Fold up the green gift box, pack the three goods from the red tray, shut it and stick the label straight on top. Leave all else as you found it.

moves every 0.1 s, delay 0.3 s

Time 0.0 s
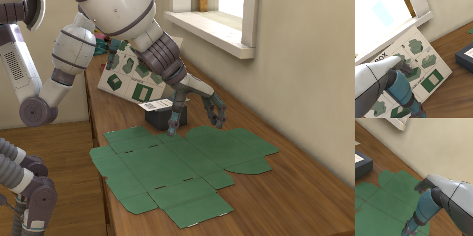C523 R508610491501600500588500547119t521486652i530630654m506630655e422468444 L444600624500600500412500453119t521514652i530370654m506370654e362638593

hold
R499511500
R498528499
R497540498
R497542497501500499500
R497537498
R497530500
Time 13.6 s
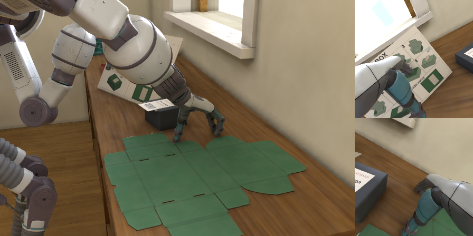C523 R512634531497599516592496540118t522489653i530627654m506628655e439510436 L444600624500600500412500453119t521514652i530370654m506370654e362638593

R499492502
R498481504
R494467502496500499500
R490456497492500499500
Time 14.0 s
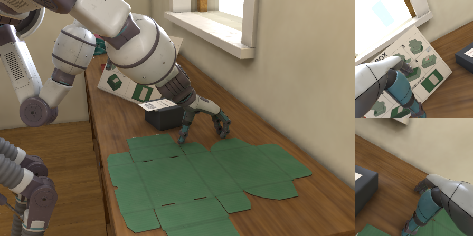C523 R516634527497599516593497537118t522489653i530627654m506628654e440509437 L444600624500600500412500453119t521514652i530370654m506370654e362638593

R488450493490500498500e493428525
R488451493489500499500e490428529
R492468495492500499500e493452522
hold
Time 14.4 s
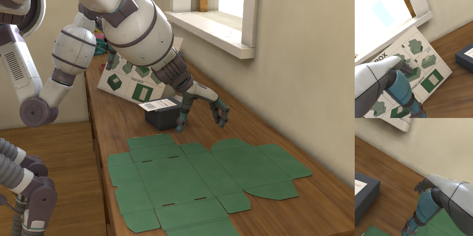C523 R514621527499599510593498537118t521489653i530627654m506628654e438494441 L444600624500600500412500453119t521514652i530370654m506370654e362638593

hold
R501502499500500501500
hold
hold
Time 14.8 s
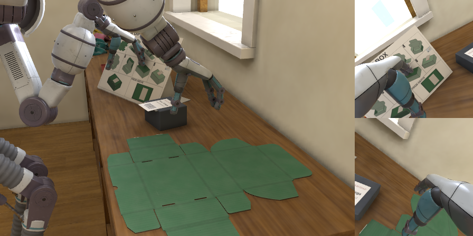C523 R510607525501600500593499536118t521489653i530627654m505628654e435474448 L444600625500600500412500453119t521514652i530370654m506370654e362638593

R500495500e496503494 L500496501e500495495
R501488500e492504486 L500488500e500487489
R501480500e491502482 L501480499e500478488
R501474500501500499500e490497483 L500474499501500499500e501474492
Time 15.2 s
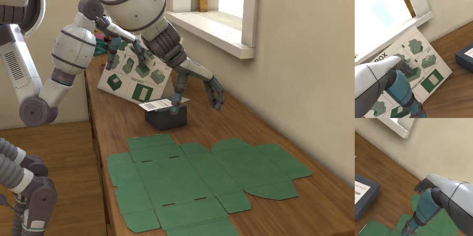C523 R510608524500600500593500536118t521489653i530627654m505628654e436474449 L444600624500600500412500453119t521514652i530370654m506370654e362638593

R501469501e489492485 L500470501e505474497
R500473501e491492488 L500473501e503476499
R500477501e494494488 L500477501e499477500
R500479500e495496488 L500479500e497477499
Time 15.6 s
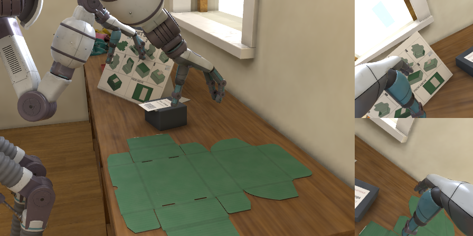C523 R511599524501600501593499536118t521489653i530627654m505628654e432474442 L445592624501600501412501453119t521514652i530370654m506370654e363629589

R500479500e494497488 L500478499e496477499
R500479499e495498488 L500479499e495476499
R499478499e494500487 L500478500e495475498
R499479500e493505486 L500479501e494475497
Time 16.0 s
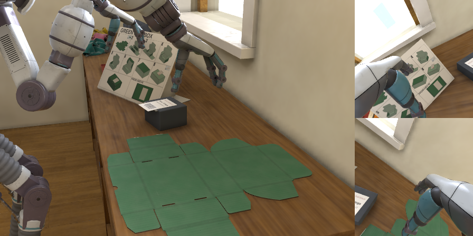C523 R511590525501600501593499536118t521489653i530627654m505628654e428471437 L444582625501600501412501453119t521514652i530370654m506370654e363619588

R499485500e494513485 L499485500e489477497
R499495500499500501500e496521487 L499494499499500501500e485483498
R499502500e498519492 L500501499e489492499
Re499510497 L500503500e496499499
